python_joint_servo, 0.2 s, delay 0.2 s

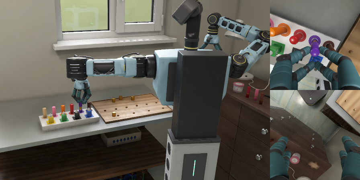R joints 121 57 -95 106 112 -105 -3, 422 -239 1121, 0 0 -100, 57 82 0, 112, tips 19 -66 131, 19 66 131, -19 66 131, -19 -66 131. L joints 79 104 -92 109 88 -77 134, 332 513 885, 0 0 -100, 63 -78 0, 13, tips 18 14 131, 19 -15 131, -19 -6 128, -19 5 128. Torso joints 678. Base. Camera -1201 407 1552, 92 -12 -36, -11 -99 3
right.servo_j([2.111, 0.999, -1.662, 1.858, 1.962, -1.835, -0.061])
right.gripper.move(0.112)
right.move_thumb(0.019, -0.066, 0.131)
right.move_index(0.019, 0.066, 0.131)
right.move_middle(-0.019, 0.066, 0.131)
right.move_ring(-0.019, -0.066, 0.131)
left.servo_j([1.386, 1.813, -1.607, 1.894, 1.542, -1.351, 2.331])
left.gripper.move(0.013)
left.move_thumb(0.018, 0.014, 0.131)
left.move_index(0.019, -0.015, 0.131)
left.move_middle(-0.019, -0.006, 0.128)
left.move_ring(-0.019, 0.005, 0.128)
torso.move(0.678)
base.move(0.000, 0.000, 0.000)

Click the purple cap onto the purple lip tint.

left.servo_j([1.370, 1.802, -1.627, 1.884, 1.534, -1.314, 2.333])
left.gripper.move(0.000)
left.move_thumb(0.018, 0.002, 0.127)
left.move_index(0.019, 0.005, 0.122)
left.move_middle(-0.019, 0.005, 0.123)
left.move_ring(-0.019, -0.006, 0.123)
